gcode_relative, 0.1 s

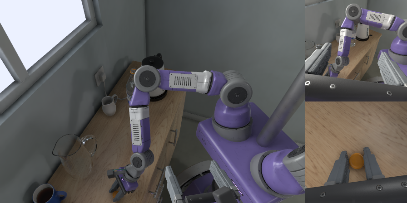R 556 -124 18, 61 5 -79, 9 -100 0, 31. L 385 84 498, -19 -93 -31, -96 24 -13, 94. Camera 548 234 951, -28 -61 -74, -91 42 0

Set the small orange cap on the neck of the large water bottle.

T1 G91 G1 X0.0 Y0.0 Z0.0 A0.0 B0.0 C0.0 S0.0
